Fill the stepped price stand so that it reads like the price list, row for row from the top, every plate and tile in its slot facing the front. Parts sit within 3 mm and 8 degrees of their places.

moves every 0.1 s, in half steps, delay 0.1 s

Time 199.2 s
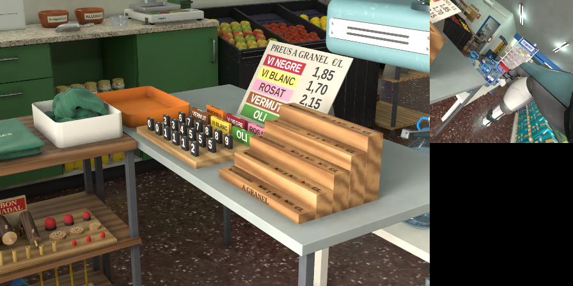C519 R629613545524588541552453571096t515488623i521606624m504606625e640517553

hold
Rm500498500
Ri498500500m500481499
Ri496500500m500456485
Ri495500500m501444462
Ri496500500m502456456
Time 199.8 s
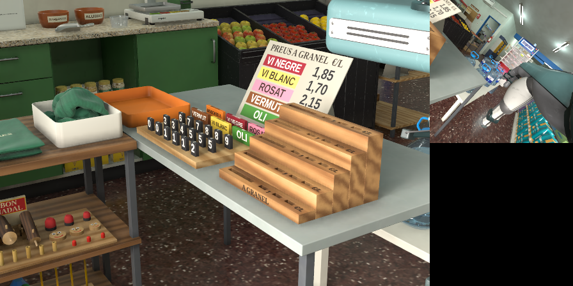C519 R629613545524588541552453571087t515488623i519605624m504575619e640517553

Rm502480467
Rm501495485
Rm501498493
Rm500500495
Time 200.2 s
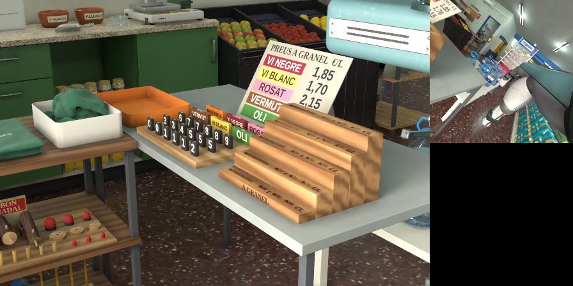C519 R629613545524588541552453571072t515488623i516605624m506544579e640517553

B500500502
B499500507
B498500514
B496500522
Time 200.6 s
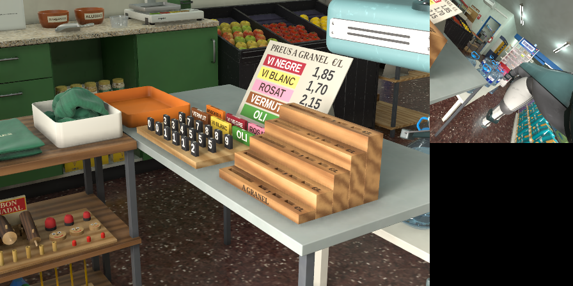C519 R629613545524588541551453572072t515488623i516605624m506544574e639517553

B495500529
B494500536
B493500542
B492500549
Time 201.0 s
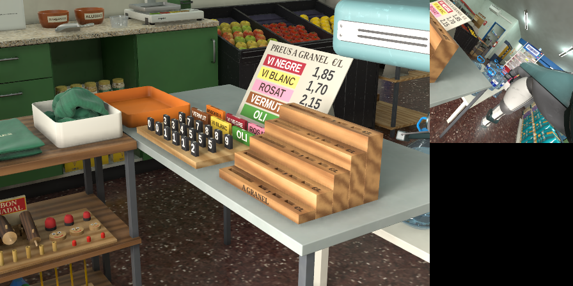C519 R624613545521588543546453575072t515488623i516605624m506544574e634517554

R498500499 B491500555
B490499561
B489499565
B488499570
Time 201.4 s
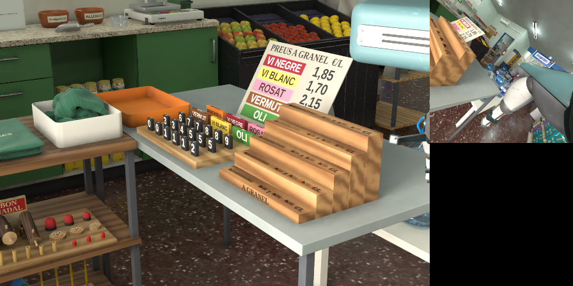C519 R613613545513588546532453582072t515488623i516605624m506544574e623517555

B487499574
B487499578
B487499581
B486499584
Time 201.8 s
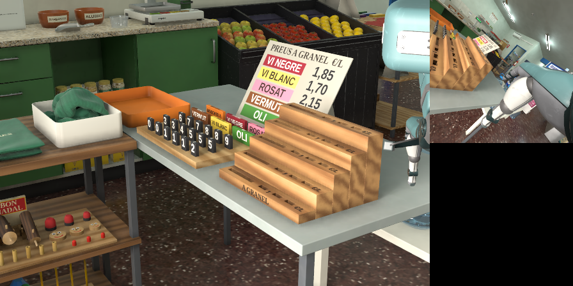C519 R600613542503588547513453587072t515488623i516605624m506544574e608517554

B485499586
B485499588
B485499588
R497500501 B485499589
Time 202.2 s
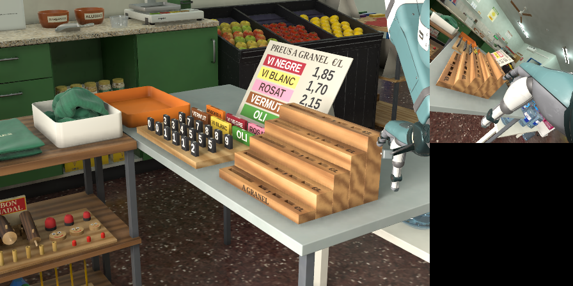C519 R587613535491588547491453588072t515488623i516605624m506544574e591517548

B485499589
R500500500500500500500 B486499589
B486499586
B486499584
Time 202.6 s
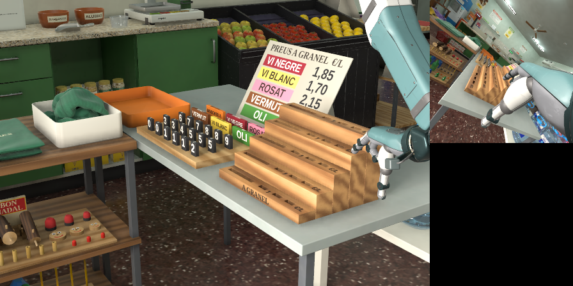C519 R575613524479588543469453583072t515488623i516605624m506544574e576517539

B486499582
B487499578
B488499574
B488499569
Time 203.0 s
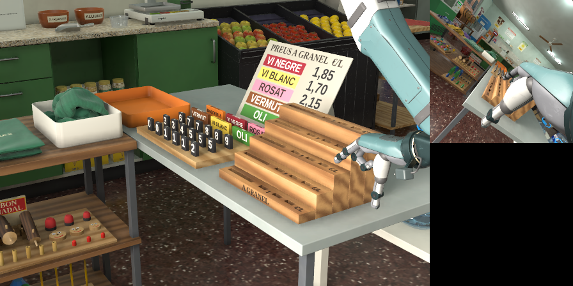C519 R567613512470588537451453573072t515488623i516605624m506544574e564517526

B489499565
B490499560
B491499554
B492499547
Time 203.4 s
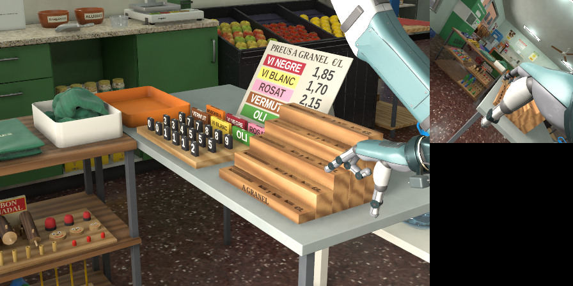C519 R563613502464588531438453563072t515488623i516605624m506544574e557517515

B493499541
B494499535
B495499528
B497499521
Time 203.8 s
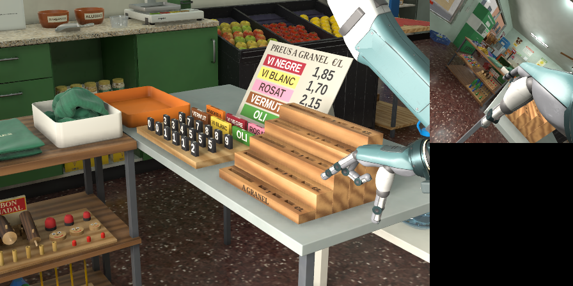C519 R561613496461588527432453556072t515488623i516605624m506544574e554517507

R499500502 B498499513
B499500507
B501500500
B505499496
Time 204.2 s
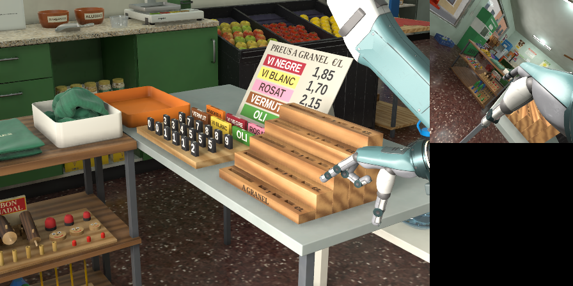C519 R561613493460588525430453553072t515488623i516605624m506544574e553517504

B509499491
B514499488
B518499485
R500500500 B522499482
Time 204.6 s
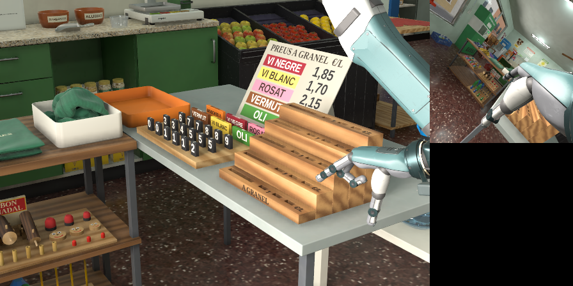C519 R558613494461588526432453556072t515488623i516605624m506544574e551517504

B526499478
B531499475
R500500500 B535499472
B539499467
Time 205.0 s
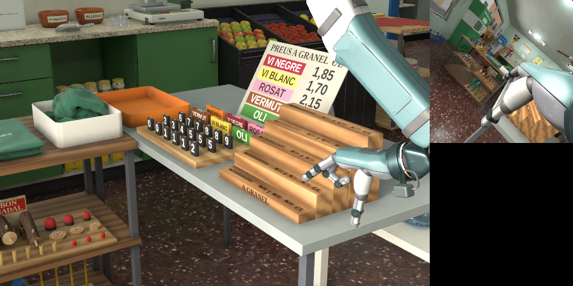C519 R552613493462588529435453560072t515488623i516605624m506544574e545517504

B542498463
R499500502500500500500 B546498459
R499500502 B549498457
B552498454
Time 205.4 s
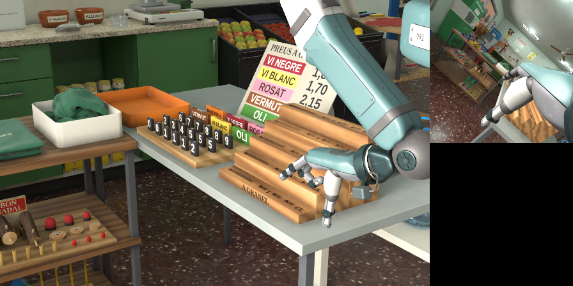C519 R539613494466588533443453567072t515488623i516605624m506544574e535517506

B556497450
B559497447
B562497445
B564497443
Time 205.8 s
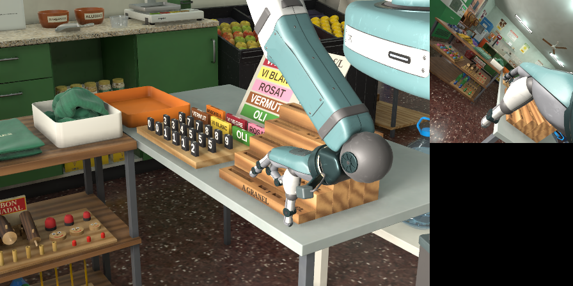C519 R524613497472588538454453575072t515488623i516605624m506544574e522517509

B566496439
B569496437
B571496436
B573496435
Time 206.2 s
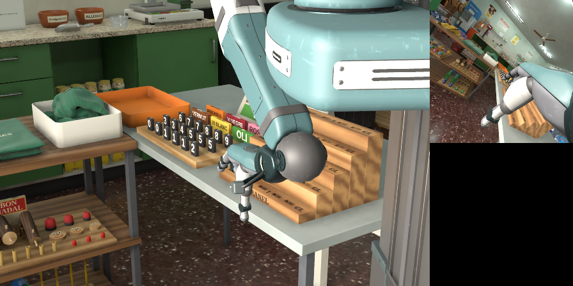C519 R506613503479588543468453582072t515488623i516605624m506544574e507517515

B575495431
B576495430
B576495430
B578495430
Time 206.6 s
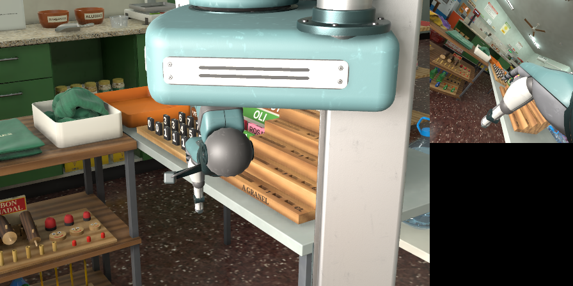C519 R489613514488588546485453587072t515488623i516605624m506544574e492517525

B579494429
B579494428
B579494428
B579494430
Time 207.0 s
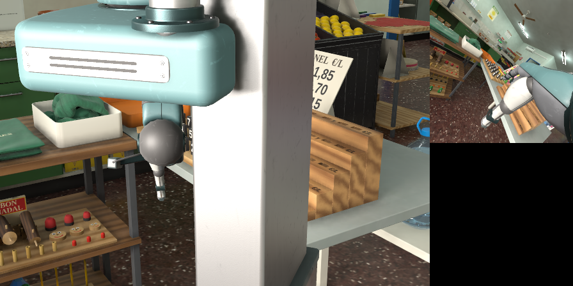C519 R473613529498588547504453588072t515488623i516605624m506544574e479517539

B579494430
B578495431
B577495433
B576495433
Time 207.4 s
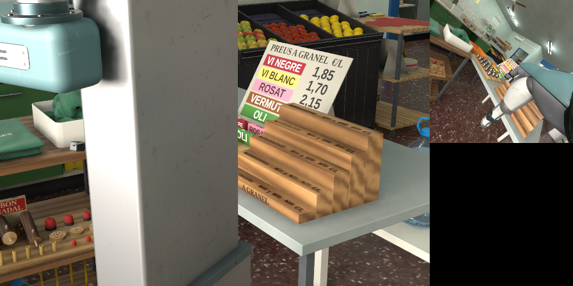C519 R461613547508588547522453585072t515488623i516605624m506544574e469517556

B575495433
B574495435
B573496437
B570496439
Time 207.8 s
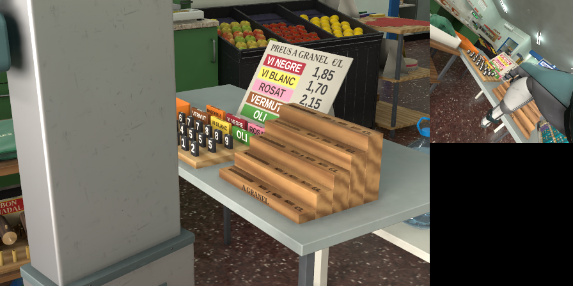C519 R453613566517588544539453579072t515488623i516605624m506544574e462517573

B568496440
B565496442
B564497445
B561497447
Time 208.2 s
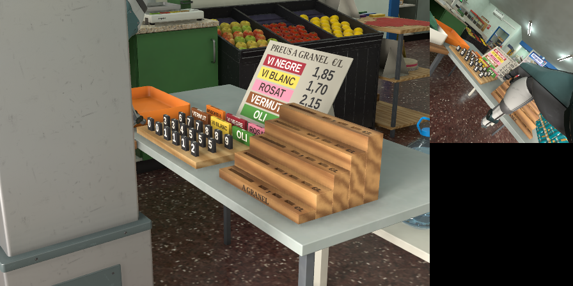C519 R449613584525588540553453571072t515488623i516605624m506544574e460517590

B558497449
B554497451
B551498456
B548498459
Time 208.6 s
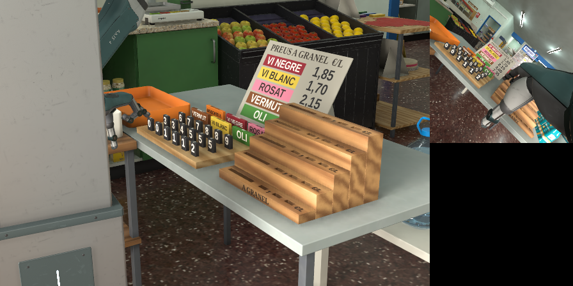C519 R449613600531588536563453562072t515488623i516605624m506544574e460517604

B545498461
B541499464
B537499470
B533499472
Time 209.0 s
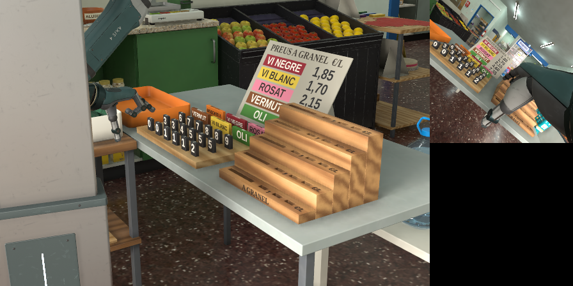C519 R450613612535588532569453554072t515488623i516605624m506544574e462517615

B529499475
B525500479
B521500483
R498500499 B517500486
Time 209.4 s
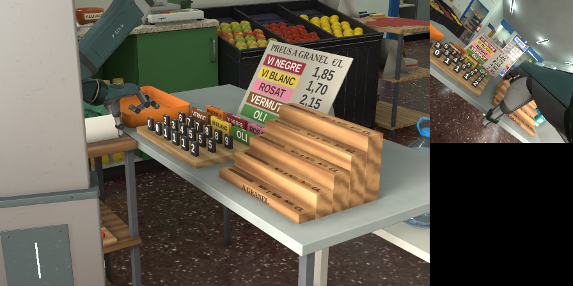C519 R451613620537588530573453549072t515488623i516605624m506544574e463517623

B512500488
B508500492
hold
hold
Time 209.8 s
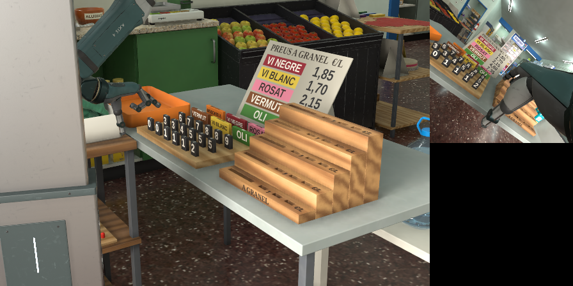C519 R451613623538588529574453547072t515488623i516605624m506544574e464517626

hold
R500502500 B500500500
R500508500e500508500
R500520500e500520500
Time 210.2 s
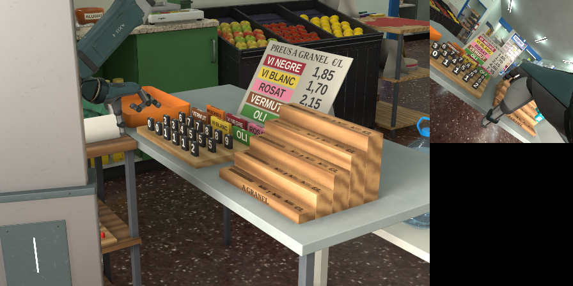C519 R451613623538588529574453547072t515488623i516605624m506544574e464517626

R500530500e500532500
R500540500e500542500
R500550500e500550500
R500560500e498556499
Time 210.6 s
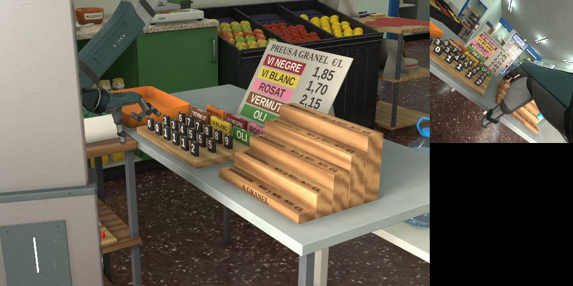C519 R451620623538588529574453547072t515488623i516605624m506544574e464523627

R500554500e498552499
R500546500e500546500
R500542500e500542500
R500540500e500540500
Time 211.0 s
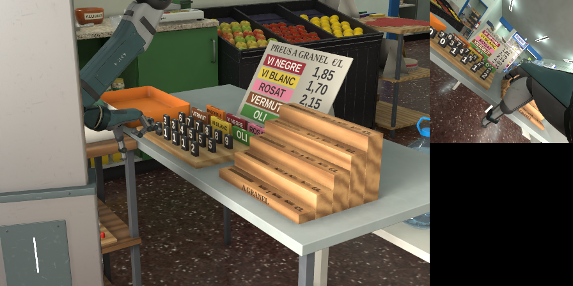C519 R451631623538588529574453547072t515488623i516605624m506544574e463534626

R500538500e500538500
R500538500e500538500
R500538500e500538500
R500536500e500536500
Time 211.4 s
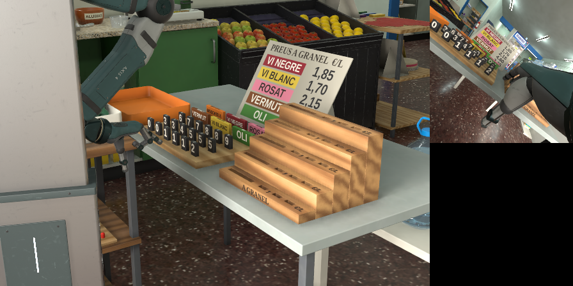C519 R451640623538588529574453547072t515488623i516605624m506544574e463542626

R500536500e500536500
R500536500e500536500
R500534500e500536500
R500538500e500538500
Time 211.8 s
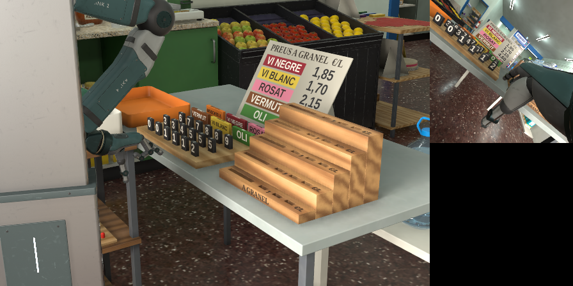C519 R451647623538588529574453547072t515488623i516605624m506544574e463550626

R500538500e500538500
R500536500e500536500
R500532500e500534500
R500536500e500536500
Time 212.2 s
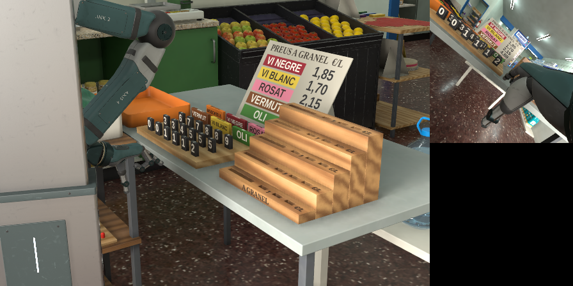C519 R451655623538588529574453547072t515488623i516605624m506544574e463557626

R500534500e502536501
R500524500e502528501
R500512500
hold
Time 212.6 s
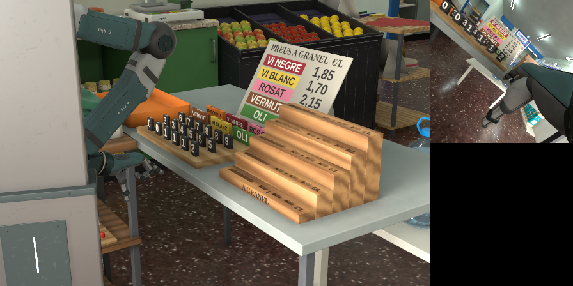C519 R451661623538588529574453547072t515488623i516605624m506544574e464564626

hold
hold
hold
R502486501t500508501i500487501
R503470503499500502500t500512501i500483501
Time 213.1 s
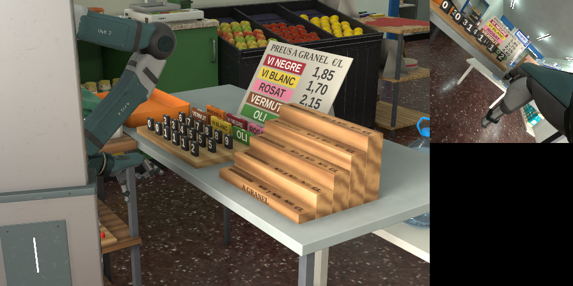C519 R451661623538588529574453547072t515488623i516605624m506544574e464565627

R511448509500500504500t500513501i500485501
R522434520500502506500t500513500i500487500
R543430537500502511500t500513500i500487500
R562434554500502517500t500513500i500488500
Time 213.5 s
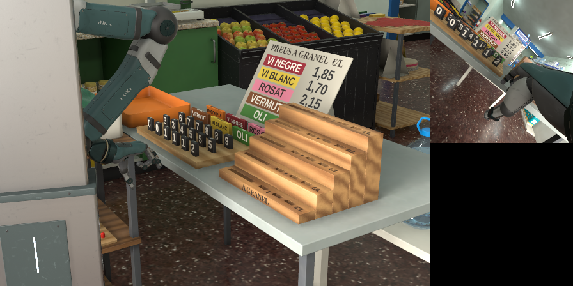C519 R454651625535589529576455547049t515502624i516587625m506544574e465552628

R577446566498502521500t500512500i500488500
R583458573495504522500t500511500i500488500
R586470574493502523500t500510500i500496500
R586474574490502524500t500509500i500495500
